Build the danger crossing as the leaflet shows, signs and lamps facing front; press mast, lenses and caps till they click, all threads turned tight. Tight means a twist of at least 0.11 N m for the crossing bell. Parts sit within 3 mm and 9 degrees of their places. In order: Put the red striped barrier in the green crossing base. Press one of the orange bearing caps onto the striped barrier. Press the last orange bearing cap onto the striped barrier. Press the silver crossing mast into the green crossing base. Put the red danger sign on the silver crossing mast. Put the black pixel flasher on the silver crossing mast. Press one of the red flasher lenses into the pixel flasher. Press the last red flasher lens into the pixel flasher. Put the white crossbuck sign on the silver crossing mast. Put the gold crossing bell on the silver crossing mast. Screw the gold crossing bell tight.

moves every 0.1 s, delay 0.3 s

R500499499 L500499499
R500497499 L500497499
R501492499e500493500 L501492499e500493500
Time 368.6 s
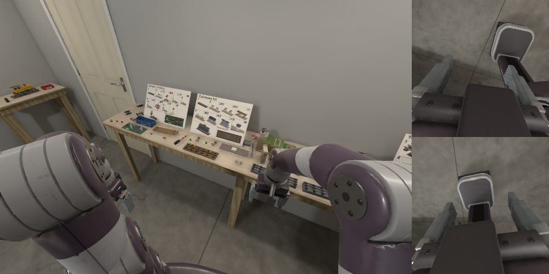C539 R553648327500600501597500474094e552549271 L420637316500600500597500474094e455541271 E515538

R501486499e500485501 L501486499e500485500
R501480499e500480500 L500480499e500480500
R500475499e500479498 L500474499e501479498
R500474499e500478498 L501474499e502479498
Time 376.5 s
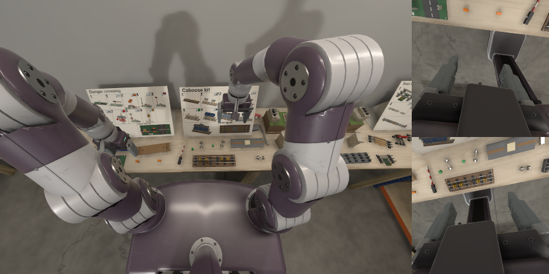C561 R523637342500600501600500501094e537538288 L419652310499600499600501494070e438537280 E500560

L534536519502503499493
L534536519502503499500
L534536519501503499493
L534537519501503500500
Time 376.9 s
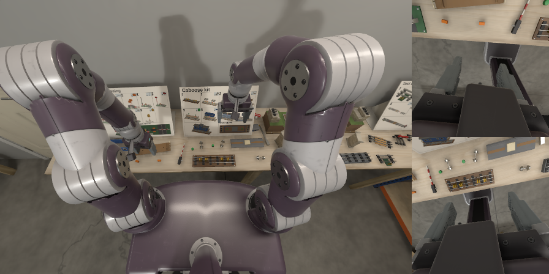C561 R523637342500600501600500501094e537538288 L433669319499600499599501490057e441547298 E500560

L534537519501503500494
L535537519501503499500
L533537518501502499493
L526536514501502499500
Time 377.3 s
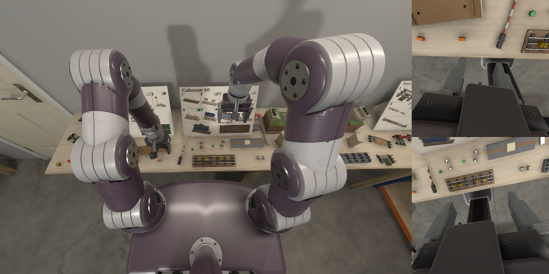C561 R523637342500600501600500501094e537538288 L447685327499600499599501485044e451561314 E500560

L518534509501502499497
L510527505
L504518502
L501509500
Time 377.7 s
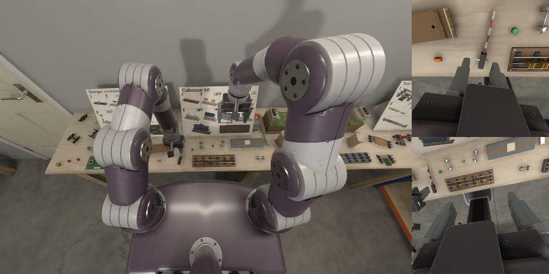C561 R523637342500600501600500501094e537538288 L459701335500600499598500482034e459577323 E500560

hold
hold
hold
hold
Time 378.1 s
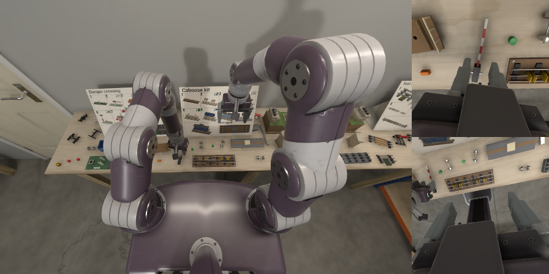C561 R523637342500600501600500501094e537538288 L461708336500600500598500481034e461582325 E500560

L500499499
hold
L500498498
hold
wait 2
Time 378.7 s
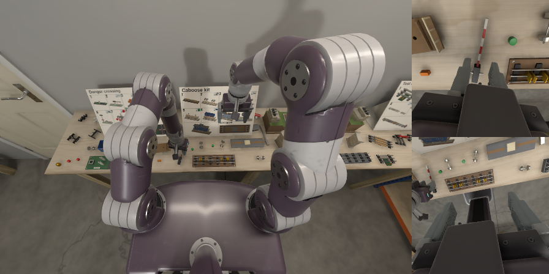C561 R523637342500600501600500501094e537538288 L461708336500600500598500482034e461581325 E500560

L499505500
L498511500
L498515500
L499515500
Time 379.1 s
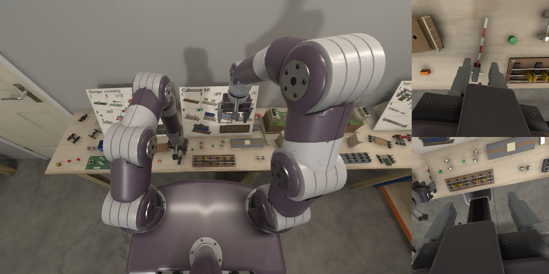C561 R523637342500600501600500501094e537538288 L461708336500600500598500481034e460582325 E500560

L499512500
L500509499
L500505499
hold
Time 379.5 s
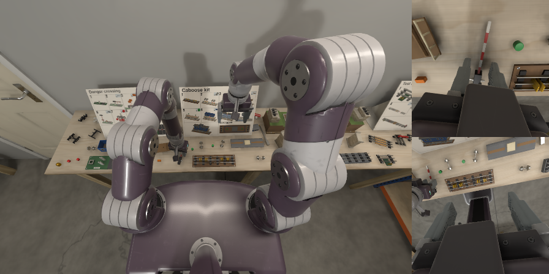C561 R523637342500600501600500501094e537538288 L460715336500600499598500482034e460588327 E500560

hold
hold
L500499499500500500466
hold
hold
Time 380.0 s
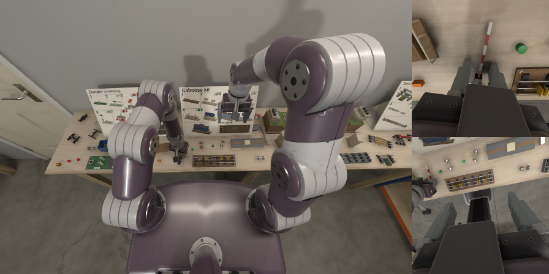C561 R523637342500600501600500501094e537538288 L460716336500600500598500482034e460590327 E500560

hold
hold
hold
Re501500501 L500490500e498492493
